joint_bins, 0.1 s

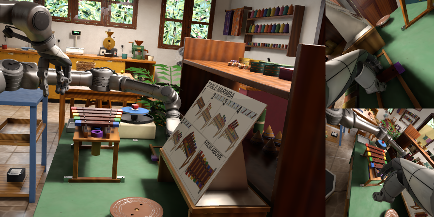R joints 113 51 -74 109 129 -56 -14, 504 58 336, -1 -1 -100, -8 100 -1, 50, tips 13 18 134, 25 84 135, 7 84 135, -11 44 71. L joints 61 72 -61 58 124 -66 -63, 688 556 46, 0 -1 -100, -61 79 0, 43, tips 14 -21 134, 26 -80 135, 7 -80 135, -11 -44 71. Torso joints 601. Base. Camera 1225 -682 521, -42 88 -21, 89 44 9

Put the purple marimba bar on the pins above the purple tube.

128 128 128 128 128 128 128 122 128 128 128 128 128 128 128 128 128 128 128 128 128 128 128 128 128 128 128 107 128 128 128 128 128 128 128 128 128 128 128 128 128 128 128 128
